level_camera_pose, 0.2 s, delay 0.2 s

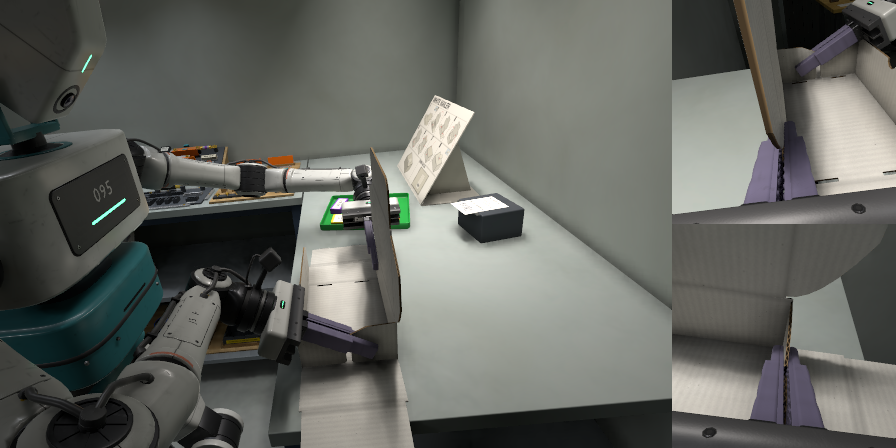R 9 432 471, 87 49 3, 3 0 -100, 3. L 48 407 683, 2 37 -93, -100 0 -3, 3. Base. Camera 467, -4 42 91, 100 10 0
R502608368587549503503500400003 L512602421502537407400500497003 B500500500

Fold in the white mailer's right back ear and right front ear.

R502608368587549502502500400000 L512602421503537407400500497020
